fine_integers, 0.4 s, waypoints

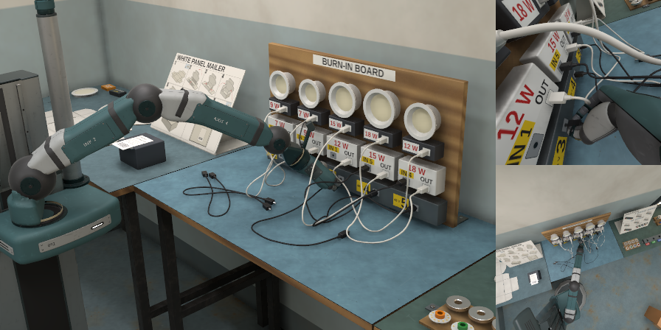R 480 689 47, -16 84 -52, 85 -15 -50, 3, tips 14 34 124, 16 59 126, 6 45 63. Base. Camera 1540 -670 802, -67 64 -38, 71 71 -5
48040,68856,4652,-18133,-11575,-4487,312,1424,3359,12432,1563,5858,12572,649,4484,6309,0,0,0

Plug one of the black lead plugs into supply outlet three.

48095,69010,4542,-18141,-11577,-4507,0,1809,6063,11330,2063,3160,11273,644,4504,6320,-23,0,4
